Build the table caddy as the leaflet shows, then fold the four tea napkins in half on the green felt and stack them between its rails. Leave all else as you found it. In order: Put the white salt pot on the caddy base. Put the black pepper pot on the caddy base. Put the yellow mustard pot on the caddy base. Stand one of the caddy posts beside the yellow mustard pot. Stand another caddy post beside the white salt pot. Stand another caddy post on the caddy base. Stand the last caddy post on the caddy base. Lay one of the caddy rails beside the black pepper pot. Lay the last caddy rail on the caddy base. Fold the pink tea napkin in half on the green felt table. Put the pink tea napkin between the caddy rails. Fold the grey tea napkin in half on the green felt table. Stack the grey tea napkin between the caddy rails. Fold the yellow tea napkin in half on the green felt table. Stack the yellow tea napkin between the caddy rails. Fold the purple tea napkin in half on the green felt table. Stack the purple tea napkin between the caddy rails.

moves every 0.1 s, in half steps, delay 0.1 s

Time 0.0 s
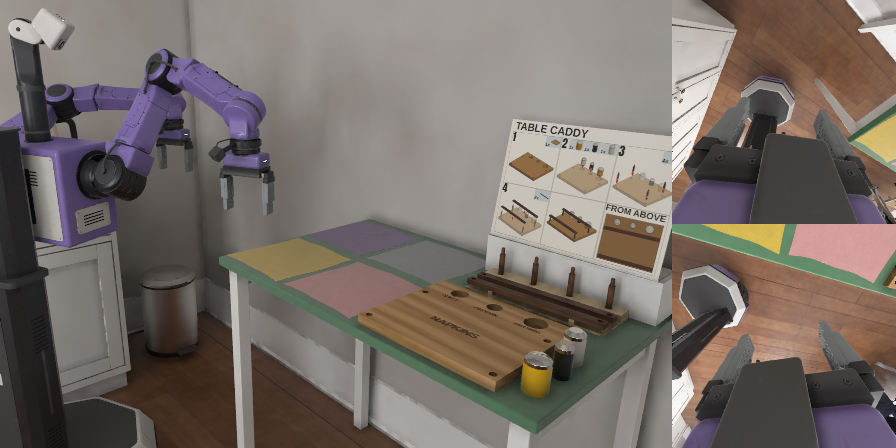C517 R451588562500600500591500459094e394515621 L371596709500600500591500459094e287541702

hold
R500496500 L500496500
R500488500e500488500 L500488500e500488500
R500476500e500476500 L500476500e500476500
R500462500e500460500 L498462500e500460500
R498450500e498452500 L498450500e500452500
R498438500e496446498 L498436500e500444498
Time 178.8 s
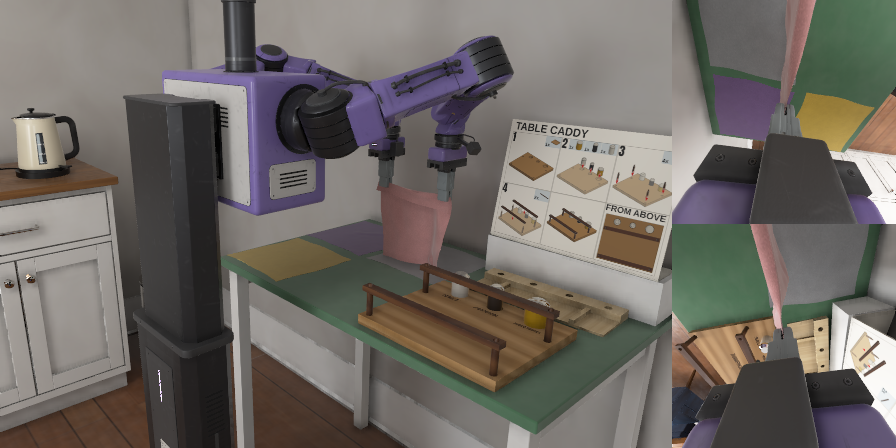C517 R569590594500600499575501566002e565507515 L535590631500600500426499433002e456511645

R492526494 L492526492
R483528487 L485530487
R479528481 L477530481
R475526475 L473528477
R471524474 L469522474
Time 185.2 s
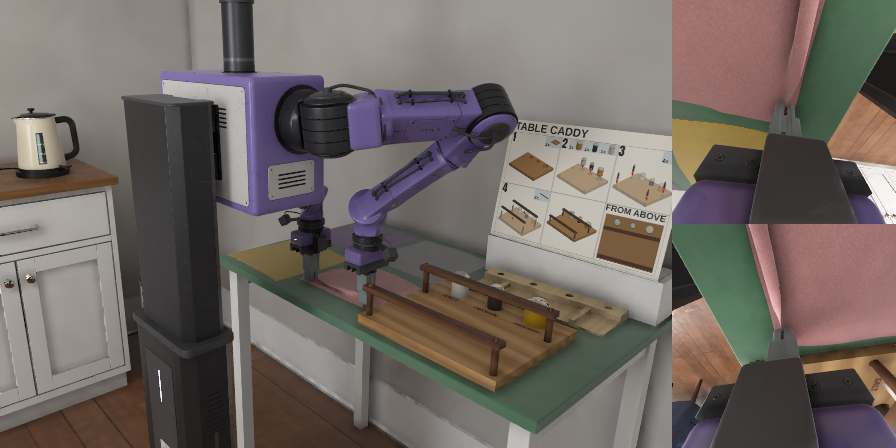C517 R518639550500600500574500567002e570528513 L486641587500600500425500433002e462529644

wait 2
R508512498
R506506498500500500510 L502502500500500500510
R502504494500500500506 L498502496500500500506
R495504490500500500508 L494502492500500500511
R487498489 L489500489
R485498489500500500507 L485500489500500500507
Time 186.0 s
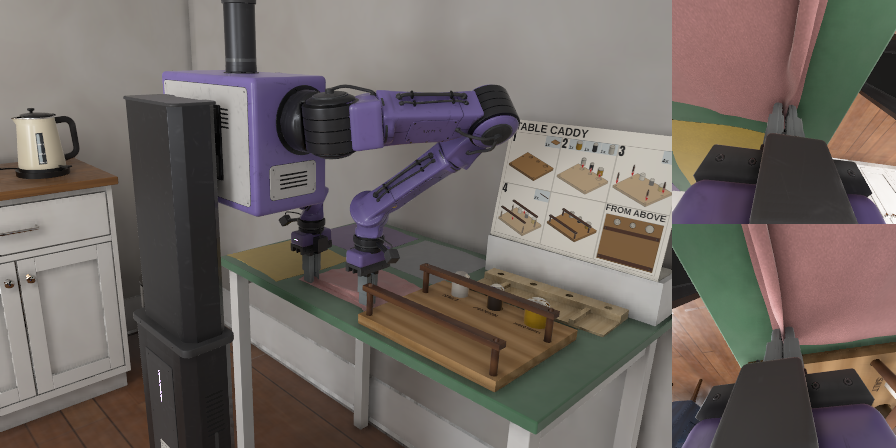C517 R519639549500600500574500567013e570528512 L486641586500600500425500433013e462529644

R485500489 L485500489
R487502489500500500506 L487500489500500500506
R487504489 L487500489
R487504489500500500507 L487502489500500500507
R487504489 L487502489
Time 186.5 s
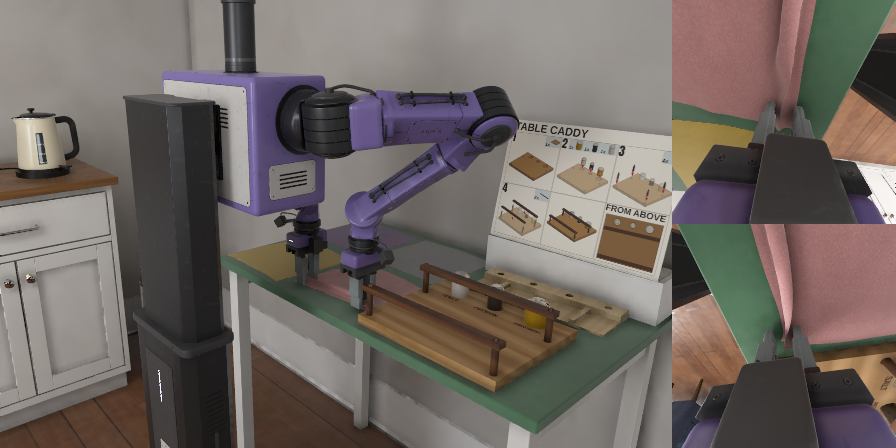C517 R516639546500600500574500567026e570529513 L483641584500600500425500433026e463530643

R487504489500500500506 L487504489500500500506
R487504489 L487502489
R487502489500500500507 L485504489500500500507
R487502489 L485504489
R487502489 L487502489
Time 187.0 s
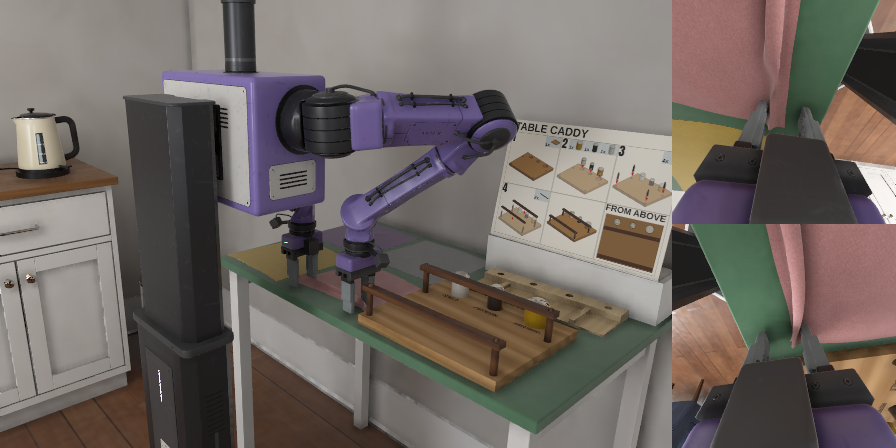C517 R513640544500600500574500567046e570531513 L481641581501600500425500433046e464530642

L489502491
R496502496
hold
hold
hold
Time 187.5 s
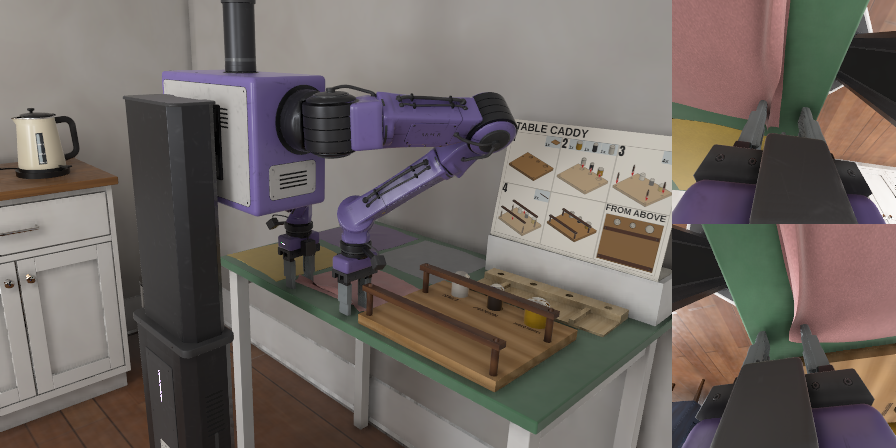C517 R512640542500600500574500567046e570532514 L479641580501600500425501433046e464531641

R500494500 L498496500
R500488502 L498488500
R502480502 L502480502
R504474504 L504472504500500502500
R510472507 L511468509
R517472513500500500497 L517468513500500502497
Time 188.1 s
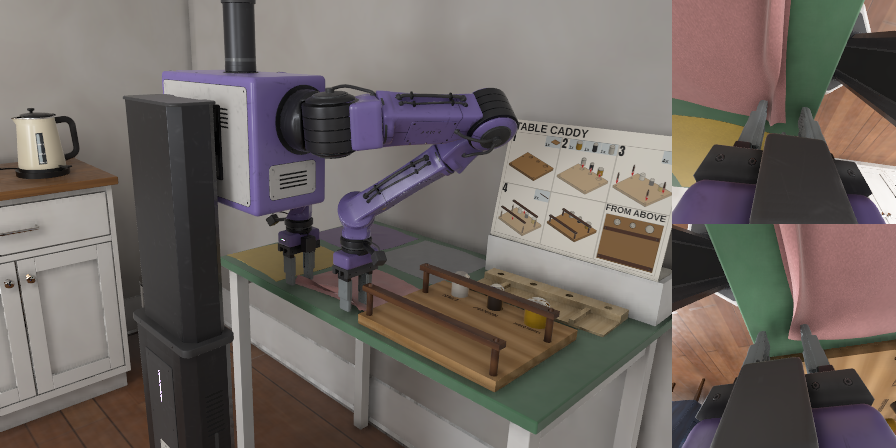C517 R512637543500600500574500567046e570529513 L479638580500600500425500433046e464528642

R525476519 L529474521
R531484522 L538482528500500500497
R540492528500500500497 L544492534e487490511
R544500532500500500495e502488492 L550498539e486498509
R546502534e502494494 L552504539e486504509
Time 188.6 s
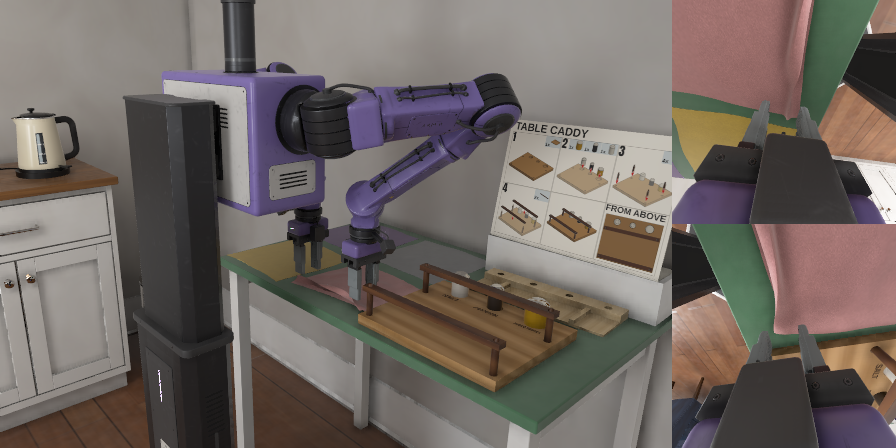C517 R517633547500600500574500567040e570523511 L485633585500600500425500433040e462522643

R544506534e500498496 L552506539500500500496
R540508530 L546510534
R531512524 L538512530
R523518519 L527518521
R517522511500500500497 L517522515
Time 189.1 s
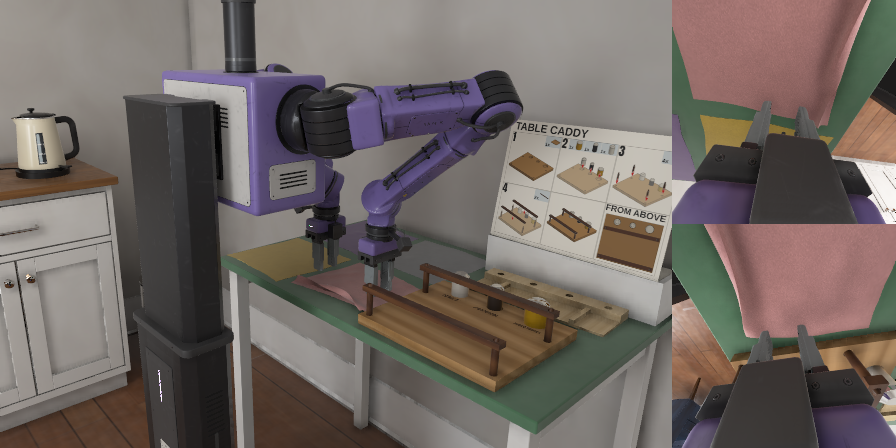C517 R527634554500600500574500567038e570522510 L496634593499600500425499433036e460524645

R510524507 L510524507
R504522502 L504522504
R500518500 L502518500
R498514498 L500514500
L500508500
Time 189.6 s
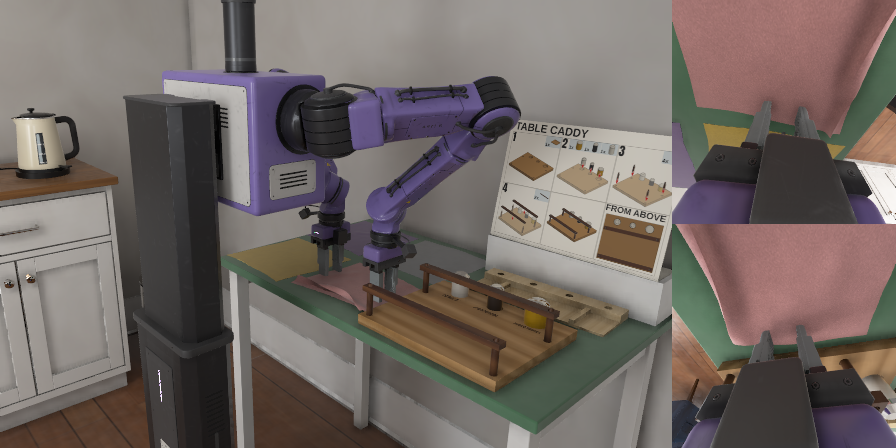C517 R529639555500600500574500567035e570525512 L498639595499600500425499433036e461527644

hold
hold
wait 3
L496500500
hold
hold
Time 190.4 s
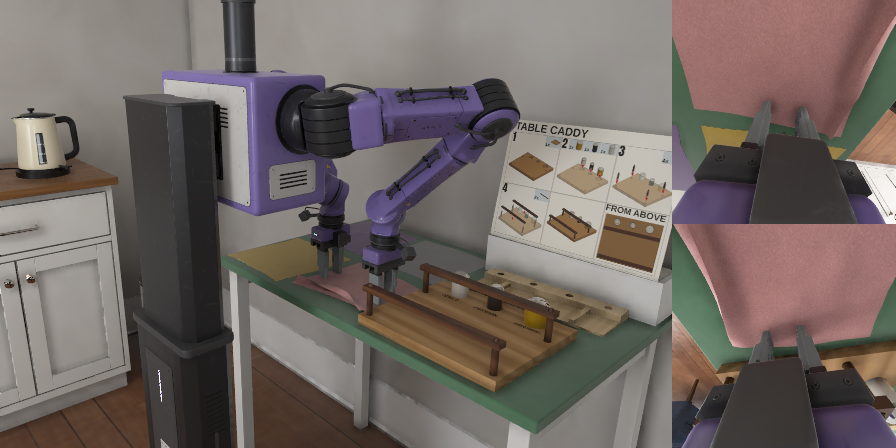C517 R529640555500600500574500567035e570526512 L498640595500600500425500433036e462528644

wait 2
R500502500 L500502500
R500504500 L500504500
R500506500 L500506500
R500506500 L500506500
R500506500 L500506500
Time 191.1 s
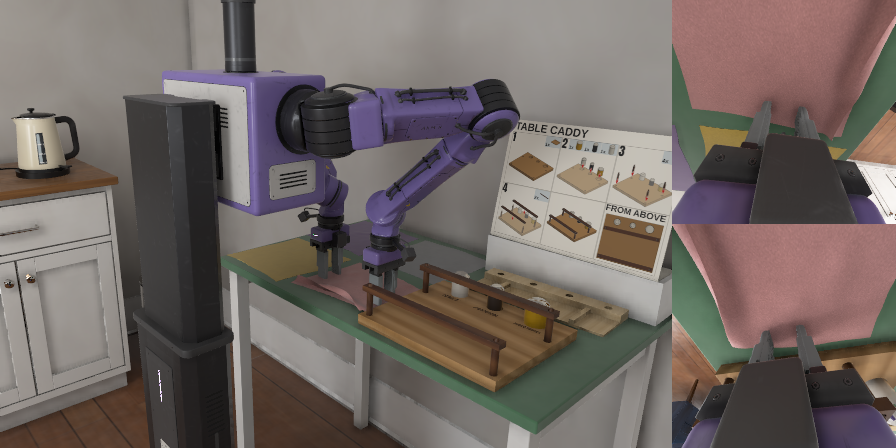C517 R529641555500600500574500567035e570526513 L498641595500600500425500433036e462528644

R500506500500500500496 L500506500500500500495
R500506500
R500506500500500500497 L500506500500500500497
hold
R502506502500500500495 L500504500498500500495
